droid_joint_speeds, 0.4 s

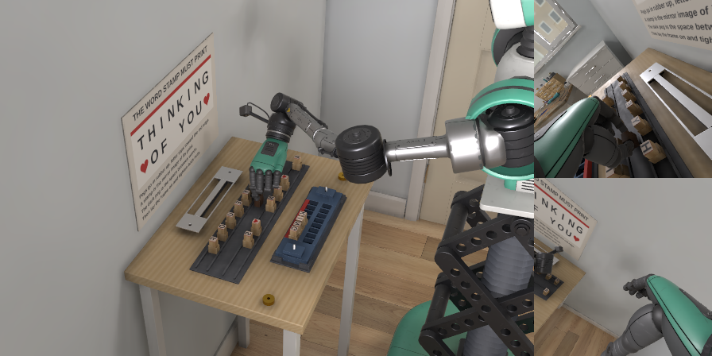R joints -2 138 40 109 118 -67 47, 442 -179 1278, 0 0 -100, 100 0 0, 96, tips 15 -12 123, 21 106 124, 4 106 125, -13 107 122, -28 104 102. L joints 78 15 -87 61 42 -114 131, 572 193 877, 0 18 -98, -1 -98 -18, 4, tips 16 -32 124, 16 -60 124, 7 -44 73, -10 -40 65, -22 -39 59. Torso joints 278. Base. Camera 45 1426 1939, 30 -74 -60, -92 -38 0

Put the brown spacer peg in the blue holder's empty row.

[0.00, 0.00, 0.00, 0.00, 0.00, 0.00, 0.00, 0.00, 0.000, 0.000, 0.000, 0.000, 0.000, 0.000, 0.000, 0.000, 0.000, 0.000, 0.000, 0.000, 0.000, 0.000, 0.000, 0.03, 0.02, 0.02, 0.04, 0.01, -0.04, -0.01, 1.00, 0.002, -0.009, -0.003, 0.002, 0.014, -0.003, 0.000, -0.001, -0.006, 0.000, 0.001, -0.006, 0.002, -0.001, -0.004, 0.000, 0.000, 0.000, 0.000]
